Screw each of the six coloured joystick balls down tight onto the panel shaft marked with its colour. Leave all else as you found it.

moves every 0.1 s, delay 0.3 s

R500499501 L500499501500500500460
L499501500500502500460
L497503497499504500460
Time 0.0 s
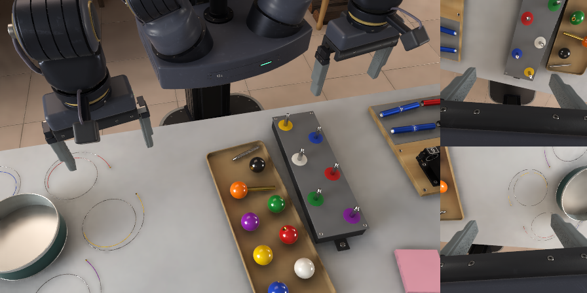C553 R456617334500600500407500463110e440546410 L554616372500600500407500463110e569545448

L494508492499508501500
L490512487498512502460
L487515483498516502460
L485516482497518501500
L485517481497518501500
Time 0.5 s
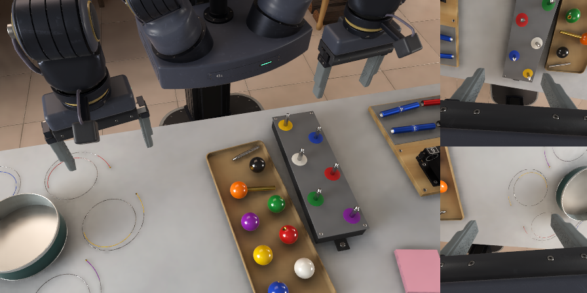C553 R455617334500600500407500463110e440546410 L552619369499600499404499471077e569546447

L486517481497518501500
L486517482497518501500
L485517482497518501500
L484517481496518501500
L486516481496518501500
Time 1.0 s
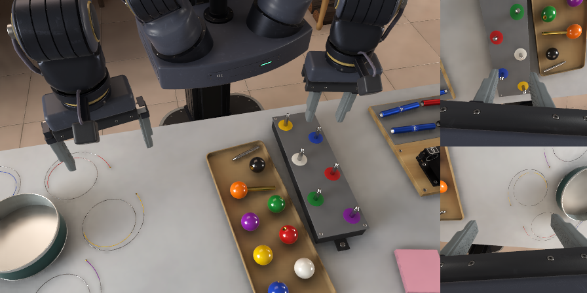C553 R455617334500600500407500463110e440546410 L545627360496600496400496499045e567552437

L485516481496518501500
L485517481496518501500
L485517481496518500500
L487517482496517500500
L486516482496517500500
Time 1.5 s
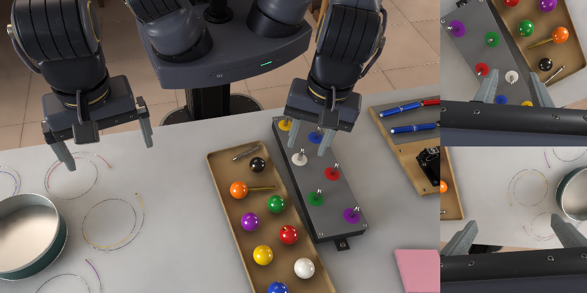C553 R455617334500600500407500463110e440546410 L536637349492599492407496535045e565560428

L487515483496516500500
L488513486497514500500
L492509491498510500500
L496504495498505500500
hold
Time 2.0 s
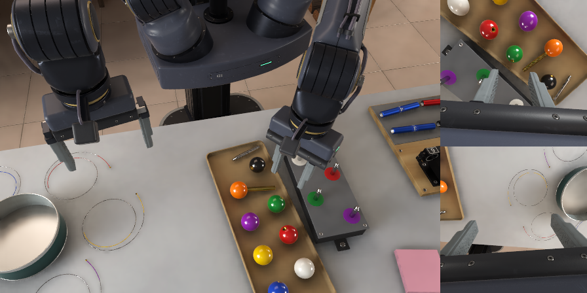C553 R455617334500600500407500463110e440546410 L530645340490599489420499560045e561570419

hold
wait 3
L501499502
L501498503
hold
hold
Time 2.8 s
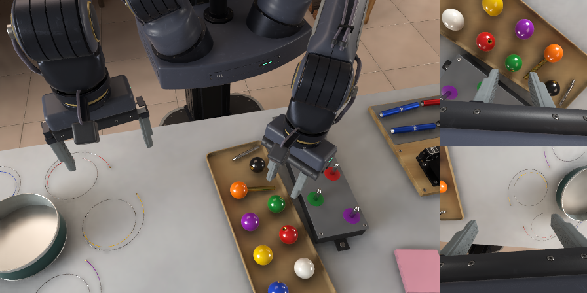C553 R455617334500600500407500463110e440546410 L527647337489599487426500567045e560573417

hold
L501504500499501502500
L501511499499501505500
L500521498499501507500
L497528497499502506500
L496530497499501504500
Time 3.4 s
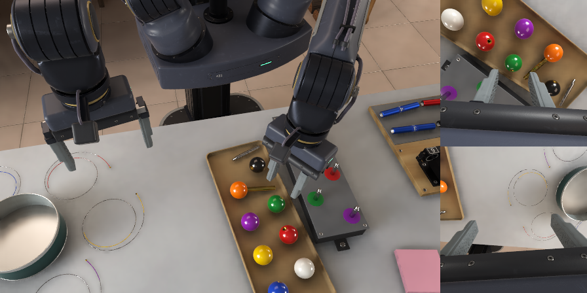C553 R455617334500600500407500463110e440546410 L527648337488598487426500567045e561573417

L496525497
L497516499
L498509500
hold
L500501501
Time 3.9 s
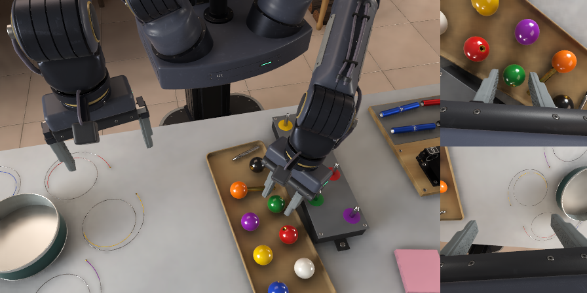C553 R455617334500600500407500463110e440546410 L526662335479597486428494569045e564580414

L500499501500500500460
L501499501500500500460
L501499501500500500460
L501499501500500500462
L500499501
hold
